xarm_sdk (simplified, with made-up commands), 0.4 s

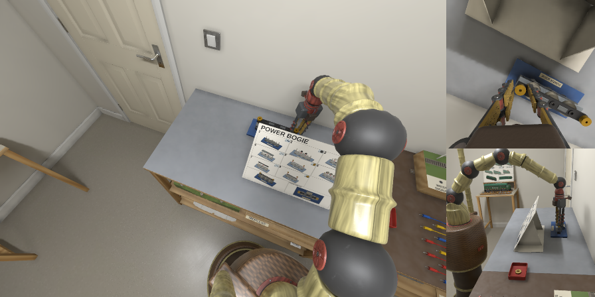R 681 340 111, -1 0 -100, -76 65 0, 34. Base. Camera 29 242 885, 36 33 -87, 68 -73 0
arm.set_servo_cartesian([681.1, 340.0, 111.4, 179.7, -0.2, -130.8])
arm.set_gripper_position(216)
base.move(0.0, 0.0, 0.0)

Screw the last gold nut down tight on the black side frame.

arm.set_servo_cartesian([681.4, 340.3, 112.8, 179.8, -0.2, -124.9])
arm.set_gripper_position(215)
